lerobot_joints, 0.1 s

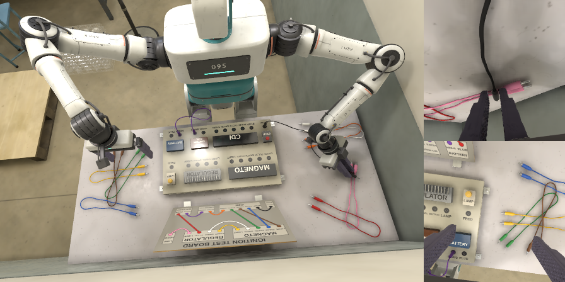R joints -17 128 24 112 -55 79 -147, 383 -333 259, 0 0 -100, 0 -100 0, 128. L joints 90 70 -126 117 26 -79 123, 453 492 28, 43 59 -68, -81 59 0, 18. Torso joints 333. Base. Camera 653 -1 1017, -37 -6 -93, 6 99 -9
{"right_j1.pos": -16.6, "right_j2.pos": 128.3, "right_j3.pos": 23.7, "right_j4.pos": 112.3, "right_j5.pos": -54.8, "right_j6.pos": 79.2, "right_j7.pos": -147.4, "right_grip.pos": 100, "left_j1.pos": 90.2, "left_j2.pos": 70.3, "left_j3.pos": -126.1, "left_j4.pos": 117.1, "left_j5.pos": 26.0, "left_j6.pos": -79.0, "left_j7.pos": 123.3, "left_grip.pos": 14, "t1.pos": 333.4, "forward.pos": 0.0, "left.pos": 0.0, "turn_left.pos": 0.0}

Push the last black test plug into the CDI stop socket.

{"right_j1.pos": -17.0, "right_j2.pos": 128.1, "right_j3.pos": 23.4, "right_j4.pos": 112.8, "right_j5.pos": -55.4, "right_j6.pos": 78.4, "right_j7.pos": -147.2, "right_grip.pos": 100, "left_j1.pos": 83.2, "left_j2.pos": 69.9, "left_j3.pos": -120.6, "left_j4.pos": 115.3, "left_j5.pos": 23.9, "left_j6.pos": -78.7, "left_j7.pos": 123.5, "left_grip.pos": 17, "t1.pos": 338.7, "forward.pos": 0.0, "left.pos": 0.0, "turn_left.pos": 0.0}
